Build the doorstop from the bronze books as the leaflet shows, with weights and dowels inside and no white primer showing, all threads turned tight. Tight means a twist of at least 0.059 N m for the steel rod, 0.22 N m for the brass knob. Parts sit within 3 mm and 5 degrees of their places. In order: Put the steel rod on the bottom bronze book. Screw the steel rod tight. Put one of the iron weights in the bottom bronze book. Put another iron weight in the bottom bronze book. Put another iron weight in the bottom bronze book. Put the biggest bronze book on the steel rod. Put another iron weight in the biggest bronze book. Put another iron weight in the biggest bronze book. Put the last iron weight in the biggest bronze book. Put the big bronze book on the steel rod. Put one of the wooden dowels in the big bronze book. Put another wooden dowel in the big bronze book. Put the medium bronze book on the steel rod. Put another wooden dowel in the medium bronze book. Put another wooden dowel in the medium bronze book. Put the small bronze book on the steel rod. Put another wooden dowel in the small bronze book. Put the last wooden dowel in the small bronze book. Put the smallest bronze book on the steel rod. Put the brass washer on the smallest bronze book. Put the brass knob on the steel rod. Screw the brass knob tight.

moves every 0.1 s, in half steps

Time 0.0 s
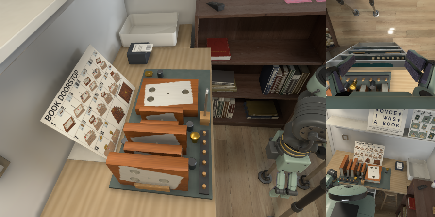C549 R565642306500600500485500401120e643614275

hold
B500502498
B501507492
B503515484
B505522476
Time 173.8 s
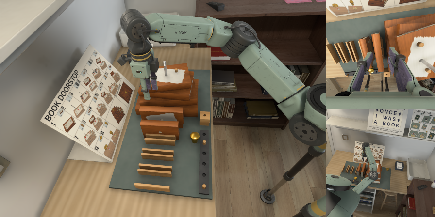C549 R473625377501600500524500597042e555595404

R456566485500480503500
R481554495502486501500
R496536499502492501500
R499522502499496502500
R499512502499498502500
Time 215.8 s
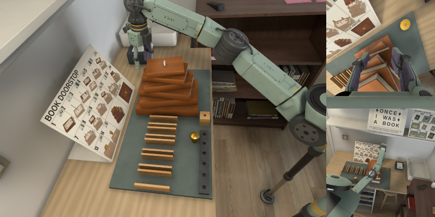C549 R466627426495600497561506579058e548600400

R502526501506498492500
R500514503504498495500
R499510502
R500506500501500498500
R500502500
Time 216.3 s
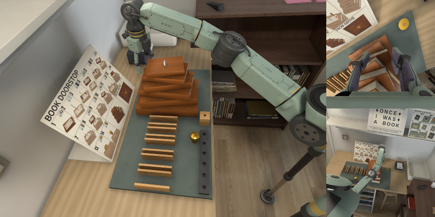C549 R466631427500600500560500580058e547601400

hold
hold
hold
B508502492
B523505477
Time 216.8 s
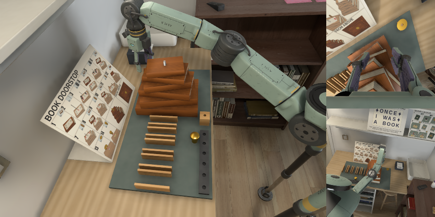C549 R466631430499600501561500579058e546601401

B537508463
B544510457
B540510461
B527507473
hold
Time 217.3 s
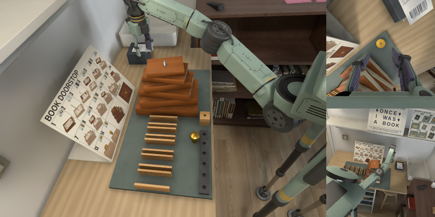C549 R463632460500600500571500571058e540601421

hold
hold
hold
hold
hold
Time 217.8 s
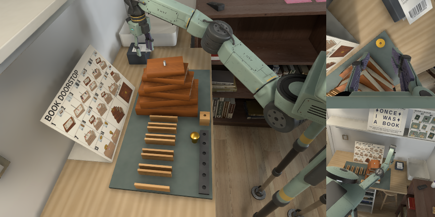C549 R464632459500600500571500571058e540601421

hold
hold
R500504500
R500522500
R500542500
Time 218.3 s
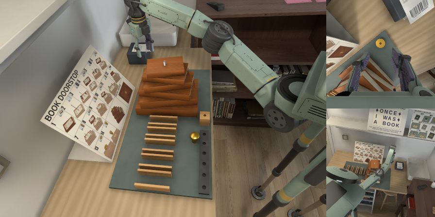C549 R464635458500600500571500571058e541602422

R499556502
R499556502
R499558502
R499556502
R499558502
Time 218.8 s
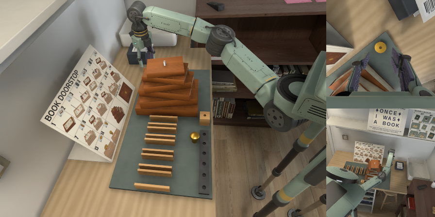C549 R464650459500600500571500571058e546609428

R500558500
R498556499
R499554502
R499548502
R500536500
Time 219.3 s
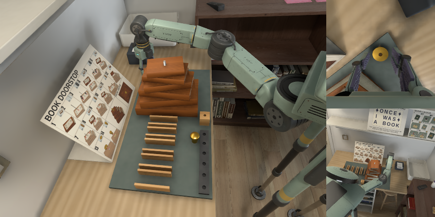C549 R463664459500600500571500571058e548617431

R500520500
hold
R500500500
R500500500500502500460
R500500500500502500460
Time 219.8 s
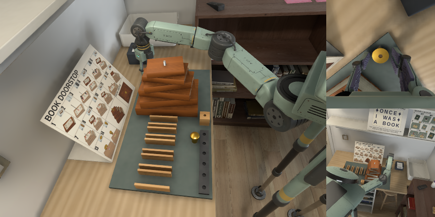C549 R463666459500600500571500570056e549618431

R500500500500500500460
R500500500500498500460
R500500500500500500460
R500502500498500499490
R500504500498500499490
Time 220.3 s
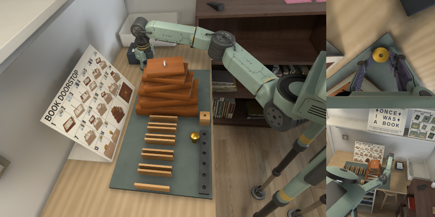C549 R463666459500600500571500571041e549618431

R498504499500500500490
hold
hold
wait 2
R500486500500496500500
R500466500500490500500
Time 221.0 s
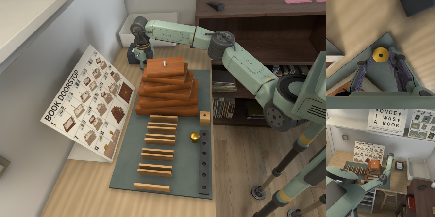C549 R463664459500600500569500572041e548617431

R500448497500474500500
R500442497500458500500
R500438500500446500500
R502430501500438500500
R501428498501438498500
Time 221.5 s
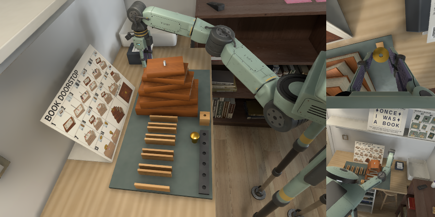C549 R464647459500600500531500595041e546610428

R502430494501438498500
R504434488500436500500
R508440484500436500500
R512444479500438500500
R514448473500438500500
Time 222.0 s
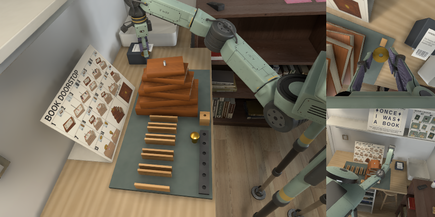C549 R465630455500600500473500596041e544601423

R518450465501436498500
R521456458501436498500
R525460451498436499500
R527464447498438499500
R527466445498438499500
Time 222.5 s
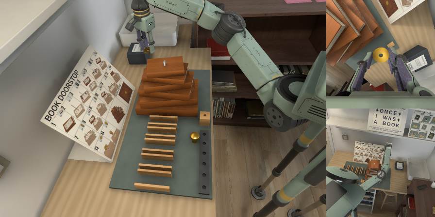C549 R472619442500600501424499565041e551596425

R528466443498438499500
R530466442498436499500e530480504
R528466443498436499500e530474498
R527468445498438499500e527474496
R527472447498440499500e524476496
